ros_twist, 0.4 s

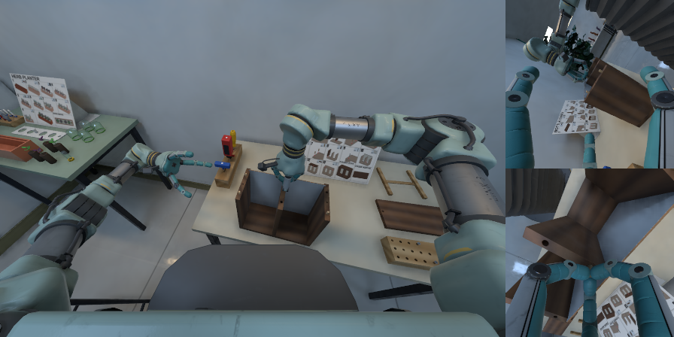R 447 -110 258, 1 0 -100, 98 -21 1, 2, tips 0 -8 132, 8 5 132, -8 5 132. L 478 197 282, -33 -94 0, -81 28 -51, 142, tips 0 82 146, 71 -41 146, -71 -41 147. Base. Head 0 49. Camera 103 1 729, 66 0 -75, 0 -100 0

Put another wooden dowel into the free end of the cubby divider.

right_twist: {linear: {x: -0.001, y: 0.001, z: -0.042}, angular: {x: 0.00, y: 0.00, z: 0.00}}
right_gripper: {position: 0.019}
right_thumb: {thumb_x: 0.000, thumb_y: 0.000, thumb_z: 0.000}
right_index: {index_x: 0.000, index_y: 0.000, index_z: 0.000}
right_middle: {middle_x: -0.002, middle_y: -0.003, middle_z: -0.002}
left_twist: {linear: {x: -0.001, y: 0.000, z: 0.001}, angular: {x: 0.00, y: 0.00, z: 0.00}}
left_gripper: {position: 0.142}
left_thumb: {thumb_x: 0.000, thumb_y: 0.000, thumb_z: 0.000}
left_index: {index_x: 0.000, index_y: 0.000, index_z: 0.000}
left_middle: {middle_x: 0.000, middle_y: 0.000, middle_z: 0.000}
cmd_vel: {linear: {x: 0.000, y: 0.000}, angular: {z: 0.000}}
head: {pan: 0.00, tilt: 0.00}
